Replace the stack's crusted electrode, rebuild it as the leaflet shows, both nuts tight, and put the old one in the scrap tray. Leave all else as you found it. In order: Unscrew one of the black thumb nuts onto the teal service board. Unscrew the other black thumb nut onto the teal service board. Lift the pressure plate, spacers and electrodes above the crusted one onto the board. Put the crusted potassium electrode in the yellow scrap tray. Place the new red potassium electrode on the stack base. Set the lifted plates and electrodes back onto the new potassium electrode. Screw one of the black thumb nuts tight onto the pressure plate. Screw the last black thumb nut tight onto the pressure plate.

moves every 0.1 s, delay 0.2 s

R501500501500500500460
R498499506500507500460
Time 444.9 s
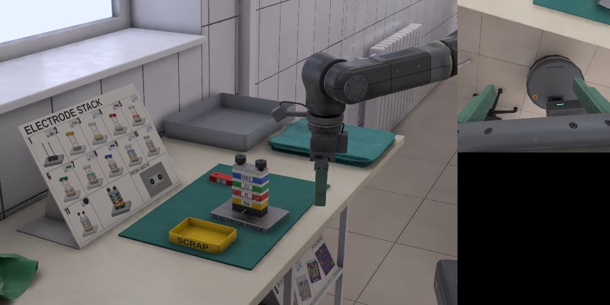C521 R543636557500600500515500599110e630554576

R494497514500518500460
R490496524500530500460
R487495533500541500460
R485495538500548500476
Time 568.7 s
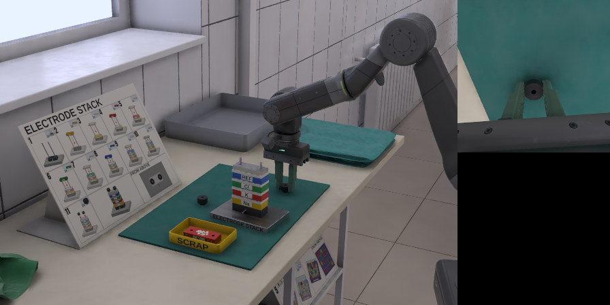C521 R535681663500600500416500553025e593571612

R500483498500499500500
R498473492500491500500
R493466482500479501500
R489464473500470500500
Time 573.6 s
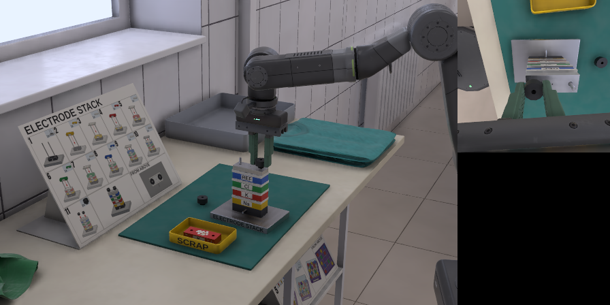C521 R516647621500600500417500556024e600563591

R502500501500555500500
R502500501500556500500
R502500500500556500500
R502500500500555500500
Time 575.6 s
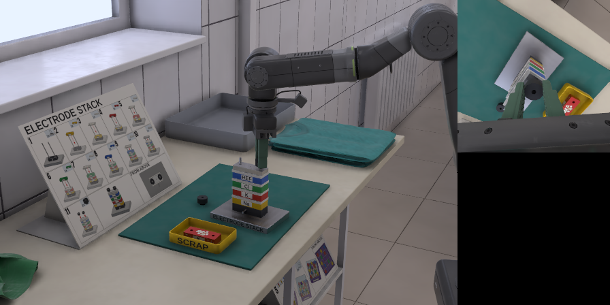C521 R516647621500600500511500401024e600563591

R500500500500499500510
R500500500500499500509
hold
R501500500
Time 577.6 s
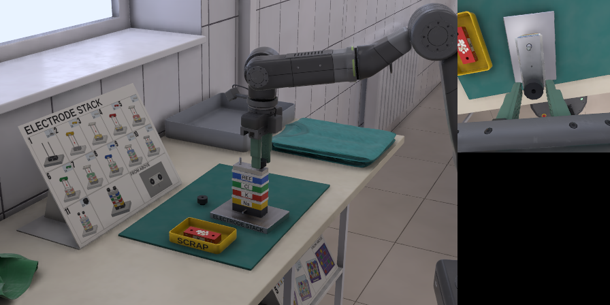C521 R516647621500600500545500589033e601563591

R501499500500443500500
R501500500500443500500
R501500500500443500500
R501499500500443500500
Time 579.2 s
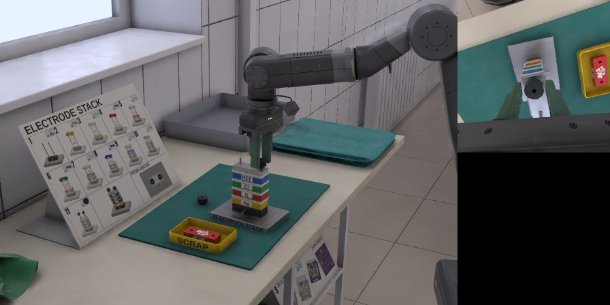C521 R516647621500600500437501422033e600563591

R501499500499501501500
R501499500499506500500
R501500500500514500500
R501500499501527500494
R501499499500539500500
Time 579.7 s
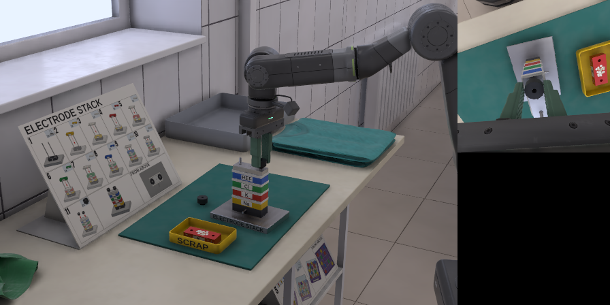C521 R516647621500600499434500425027e600563591

R502499500500548500500
R501499500500554500500
R501499500500556500494
R501499499500556500500
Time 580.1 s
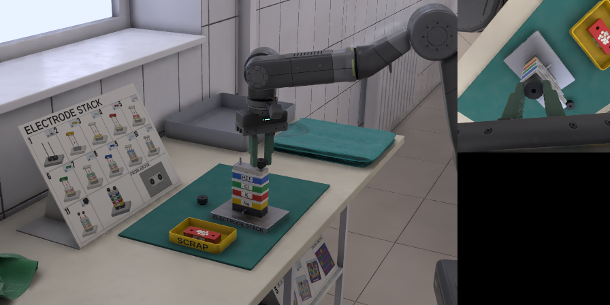C521 R516647621500600500408500461025e600563591

R501499499500556500500
R501499499500556500500
R501499500500556500500
R501499500500556500500
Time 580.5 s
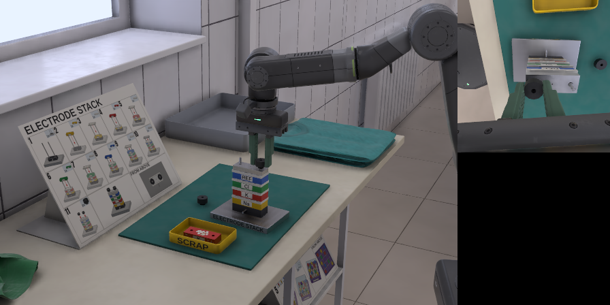C521 R516647621500600500415500553025e600563591

R500499500500556500500
R500499500500556500500
R500499500500556501500
R500499500500556501500
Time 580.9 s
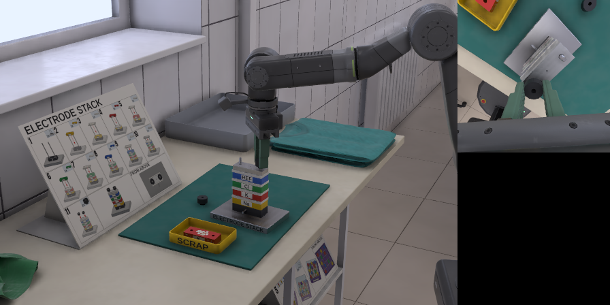C521 R517647621500600500474500596025e600563591

R500499500500556501500
R501499501500556501500
R501499501500556500500
R501499501500556500500
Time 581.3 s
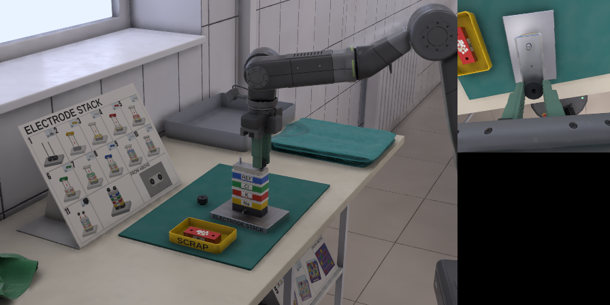C521 R516647621500600500556500583025e600563591

R501499501500556500500
R501499501500556500500
R501499501500556500500
R501499501500556500500
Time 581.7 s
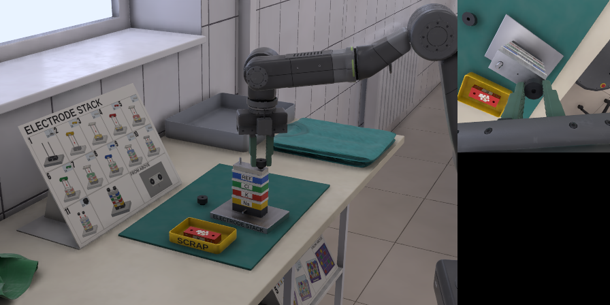C521 R516647621500600500600500502025e600563591

R501499501500556500500
R502499501500555500500
R502499501500551500500
R502499501500544500500
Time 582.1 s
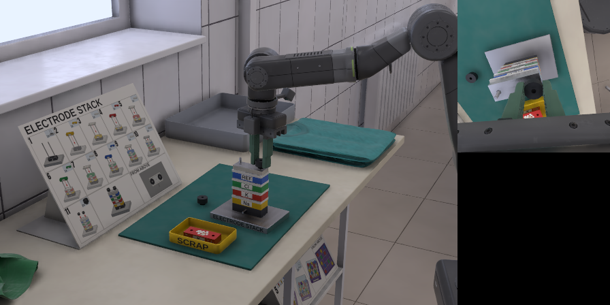C521 R516647621500600500567500426025e600563591

R502499500500526500500
R502499500500509500500
hold
hold
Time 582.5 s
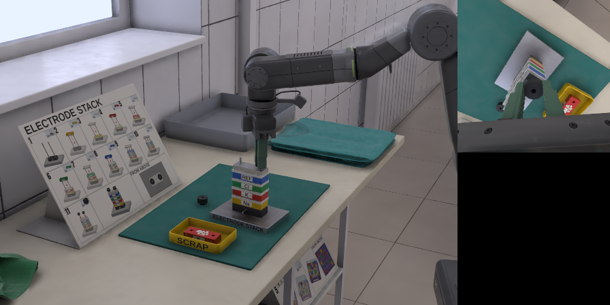C521 R516647621500600500513500401025e600563591

R502499500500499500510
R502499500500499500509
hold
hold
R501499500499497500500
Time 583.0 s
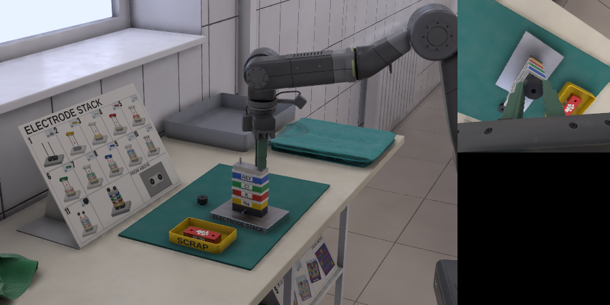C521 R516647621500600500510500401025e600563591

R500499500500481500500
R501500500500463500500
R501500500500451500500
R501499500500445500500
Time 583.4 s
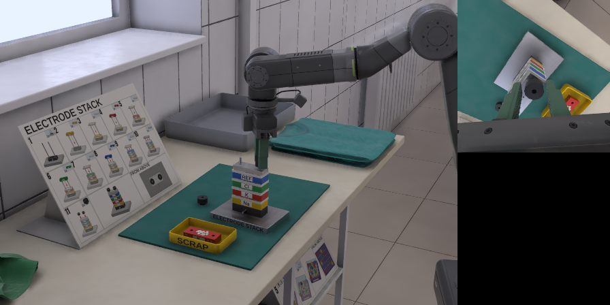C521 R516647621500600500516500401034e600563591

R501499500500443500500
R501499499500443500500
R501499500500444500500
R501499500500444500500
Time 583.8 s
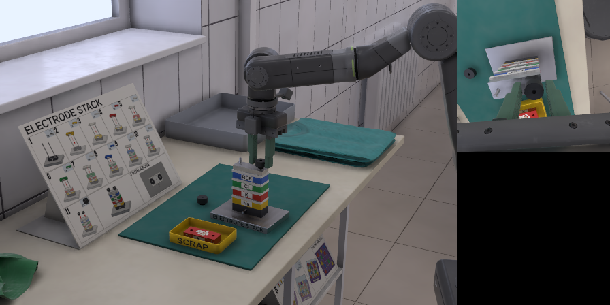C521 R516647621500600500586500449034e600563591

R501499500500443500500
R501500499500443500500
R501500499500443500500
R501499500500443500500
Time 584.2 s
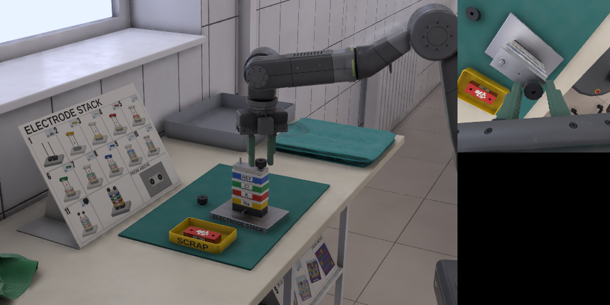C521 R516647621500600500595500532034e600563591

R501499500500443500500
R501499500500443500500
R501499500500444500500
R501499500500444500500
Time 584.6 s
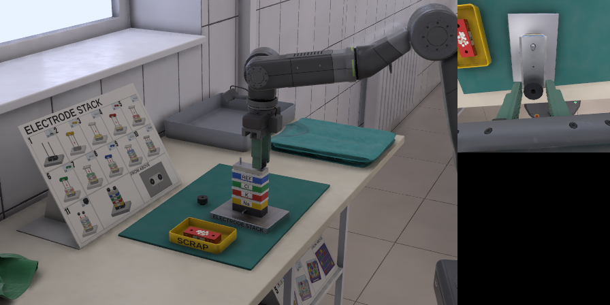C521 R516647621500600500546500589034e600563591

R501500500500443500500
R501500500500443500500
R501499499500443500500
R501499499500443501500
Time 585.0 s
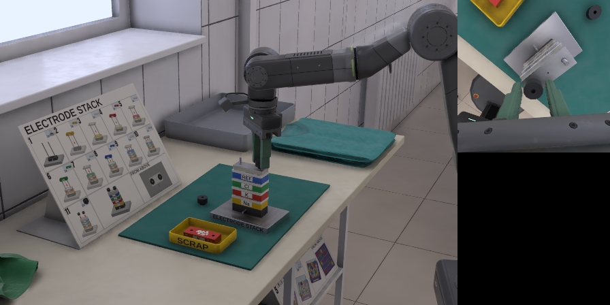C521 R516647621500600500453500588034e600563591

R501499500500443501500
R501499500500444500500
R501499500501444500500
R501500500501444500500
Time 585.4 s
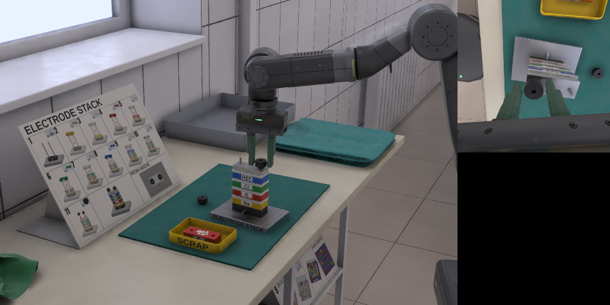C521 R516647621500600500405500531034e600563591

R501499500500448500500
R501499500500455500500
R501499500500473501500
R501499499
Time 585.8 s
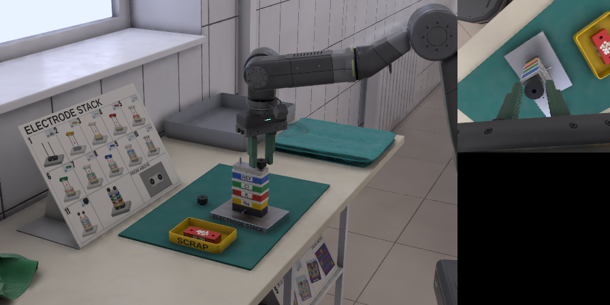C521 R516647621500600500419500441034e600563591

R501499499500499500500
hold
R501500500500500500494
hold
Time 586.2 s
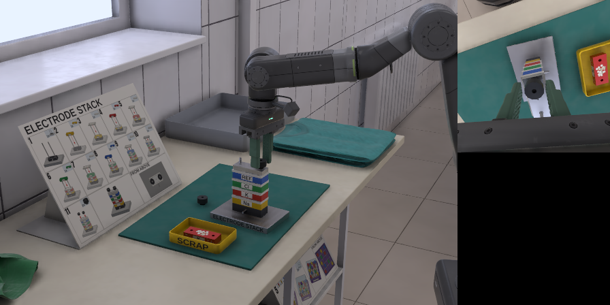C521 R516647621500600500436500424034e601563591

hold
hold
R501499500500500500494
hold
R501499500500501500494
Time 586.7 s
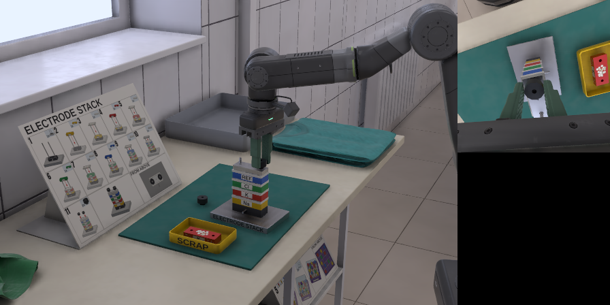C521 R516647621500600500436500423028e600563591

hold
R501499500500501500500
R501499500500506500500
R501499500500513500500
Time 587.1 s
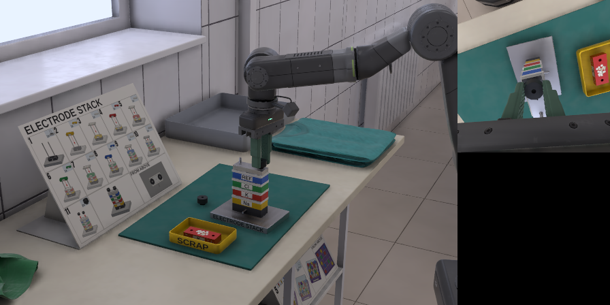C521 R516647621500600500435500424025e600563591

R501499500500526500500
R501499500500539500500
R501499500500548500500
R501499500500553500500
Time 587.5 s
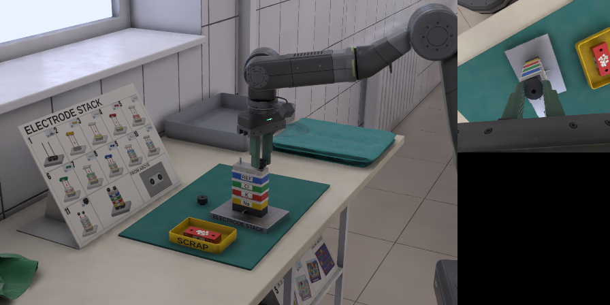C521 R516647621500600500424500434025e600563591

R501499500500556500500
R501499500500556500500
R501499500500556500500
R501499500500556500500
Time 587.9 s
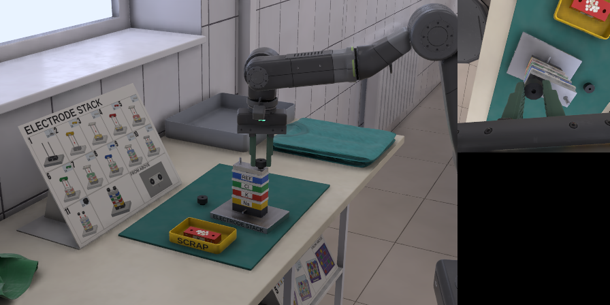C521 R516647621500600500401500515025e600563591

R501499500500555500500
R501499500500555500500
R501499500500556500500
R501499500500556500500
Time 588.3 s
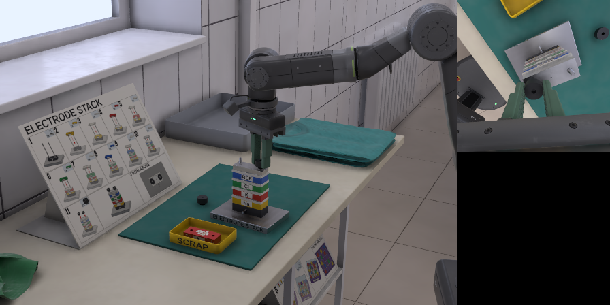C521 R516647621500600500437500578025e600563591

R501499500500556500500
R501499500500556500500
R501499500500556500500
R501499500500556500500
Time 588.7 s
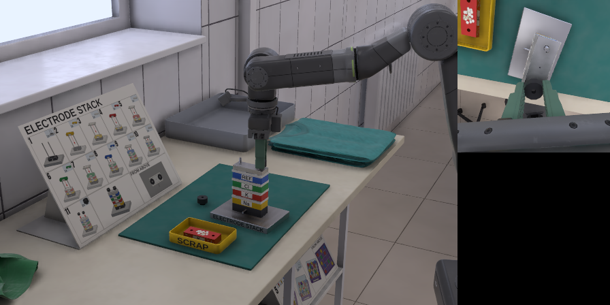C521 R516647621500600500528500596025e600563591

R501499500500555500500
R501499500500555500500
R501499500500556500500
R501499500500556500500
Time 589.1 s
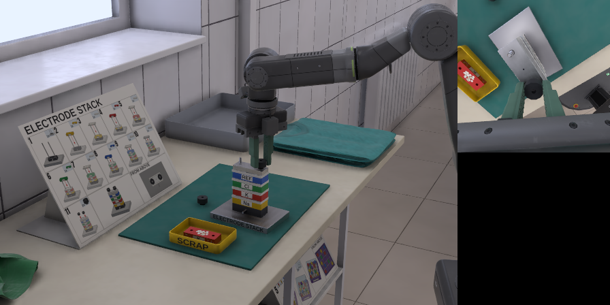C521 R516647621500600500590500543025e600563591

R501499500500556500500
R501499500500556500500
R501499500500556500500
R501499500500555500500
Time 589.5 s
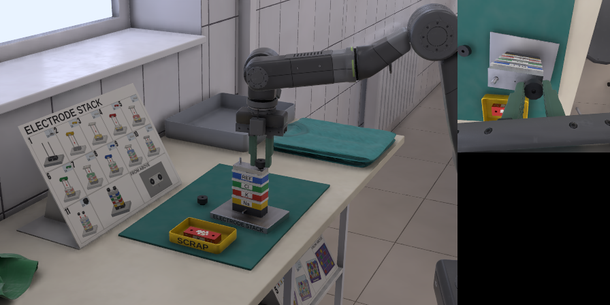C521 R516647621500600500591500460025e600563591

R501499500500551500500
R501499500500543500500
R501499500500526500500
hold
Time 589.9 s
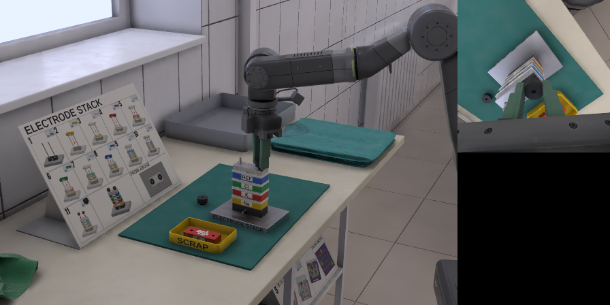C521 R516647621500600500533500405025e600563591

hold
hold
R501499500500500500510
R501499500500500500509
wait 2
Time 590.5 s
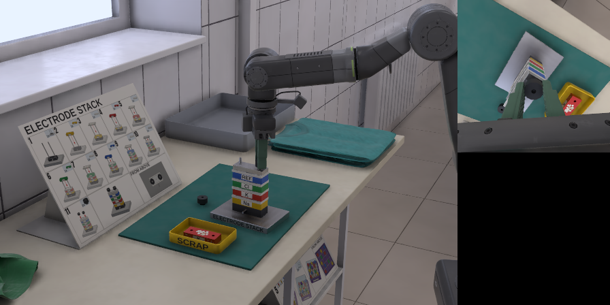C521 R516647621500600500510500401025e600563591

hold
hold
R501500500500490500500
R501500500500471500500
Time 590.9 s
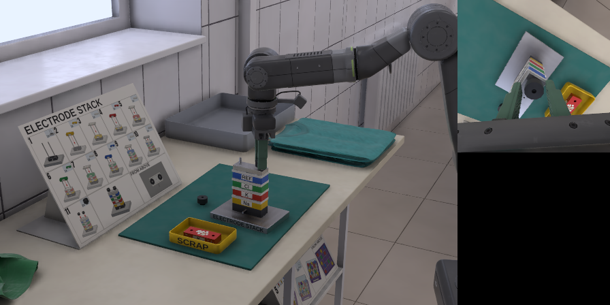C521 R516647621500600500510500401034e600563591

R501499500500456500500
R501499499500448500500
R501499499500444501500
R501499500500443501500
